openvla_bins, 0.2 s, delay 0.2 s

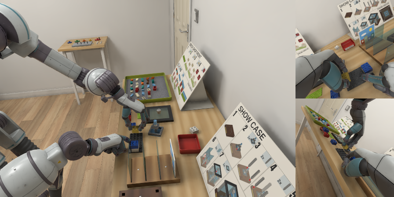R -121 258 927, 34 75 56, 72 -60 36, 0, tips 45 95 117, 40 137 149, 7 50 80. L -59 135 999, 2 91 42, -100 2 1, 25, tips 21 -35 153, 30 -80 155, 6 -81 154. Camera 690, -8 -85 -52

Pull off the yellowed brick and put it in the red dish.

128 128 128 128 128 128 0 128 128 128 128 128 128 128 128 128 146 124 115 126 154 117 22 128 128 128 128 128 128 128 128 128
